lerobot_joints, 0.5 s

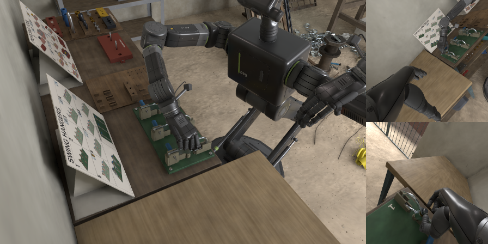R joints 112 19 -101 81 128 -49 -40, 525 66 63, 0 8 -100, 0 100 8, 12, tips 17 28 107, 18 66 108, 6 44 74, -10 40 66, -22 39 60. L joints 128 80 -55 108 115 -109 12, 326 367 311, 0 0 -100, -87 49 0, 96, tips 15 12 123, 21 -106 124, 4 -106 125, -13 -107 122, -28 -104 102. Torso joints 170. Base. Camera 999 546 861, -48 -52 -71, -75 67 2
{"right_j1.pos": 112.4, "right_j2.pos": 18.7, "right_j3.pos": -101.3, "right_j4.pos": 80.9, "right_j5.pos": 127.9, "right_j6.pos": -49.5, "right_j7.pos": -39.9, "right_grip.pos": 12, "right_thumb_x.pos": 17.1, "right_thumb_y.pos": 27.9, "right_thumb_z.pos": 106.7, "right_index_x.pos": 17.8, "right_index_y.pos": 65.5, "right_index_z.pos": 107.7, "right_middle_x.pos": 5.8, "right_middle_y.pos": 43.7, "right_middle_z.pos": 74.1, "right_ring_x.pos": -9.6, "right_ring_y.pos": 40.2, "right_ring_z.pos": 65.9, "right_little_x.pos": -21.5, "right_little_y.pos": 38.9, "right_little_z.pos": 59.8, "left_j1.pos": 128.3, "left_j2.pos": 80.3, "left_j3.pos": -55.3, "left_j4.pos": 108.1, "left_j5.pos": 114.6, "left_j6.pos": -108.8, "left_j7.pos": 11.9, "left_grip.pos": 100, "left_thumb_x.pos": 15.1, "left_thumb_y.pos": 12.0, "left_thumb_z.pos": 123.1, "left_index_x.pos": 21.1, "left_index_y.pos": -105.7, "left_index_z.pos": 124.2, "left_middle_x.pos": 4.0, "left_middle_y.pos": -106.2, "left_middle_z.pos": 125.3, "left_ring_x.pos": -12.5, "left_ring_y.pos": -106.9, "left_ring_z.pos": 121.5, "left_little_x.pos": -28.1, "left_little_y.pos": -104.4, "left_little_z.pos": 102.2, "t1.pos": 170.1, "forward.pos": 0.0, "left.pos": 0.0, "turn_left.pos": 0.0}

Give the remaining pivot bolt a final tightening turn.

{"right_j1.pos": 107.9, "right_j2.pos": 15.0, "right_j3.pos": -95.3, "right_j4.pos": 71.5, "right_j5.pos": 132.0, "right_j6.pos": -63.1, "right_j7.pos": -57.3, "right_grip.pos": 13, "right_thumb_x.pos": 16.5, "right_thumb_y.pos": 27.1, "right_thumb_z.pos": 106.7, "right_index_x.pos": 17.5, "right_index_y.pos": 65.7, "right_index_z.pos": 108.0, "right_middle_x.pos": 5.7, "right_middle_y.pos": 43.7, "right_middle_z.pos": 74.3, "right_ring_x.pos": -9.6, "right_ring_y.pos": 40.2, "right_ring_z.pos": 65.0, "right_little_x.pos": -21.3, "right_little_y.pos": 39.1, "right_little_z.pos": 59.5, "left_j1.pos": 128.3, "left_j2.pos": 80.3, "left_j3.pos": -55.3, "left_j4.pos": 108.2, "left_j5.pos": 114.6, "left_j6.pos": -108.8, "left_j7.pos": 11.8, "left_grip.pos": 100, "left_thumb_x.pos": 15.1, "left_thumb_y.pos": 12.0, "left_thumb_z.pos": 123.1, "left_index_x.pos": 21.1, "left_index_y.pos": -105.7, "left_index_z.pos": 124.2, "left_middle_x.pos": 4.0, "left_middle_y.pos": -106.2, "left_middle_z.pos": 125.3, "left_ring_x.pos": -12.5, "left_ring_y.pos": -106.9, "left_ring_z.pos": 121.5, "left_little_x.pos": -28.1, "left_little_y.pos": -104.4, "left_little_z.pos": 102.2, "t1.pos": 170.3, "forward.pos": 0.0, "left.pos": 0.0, "turn_left.pos": 0.0}
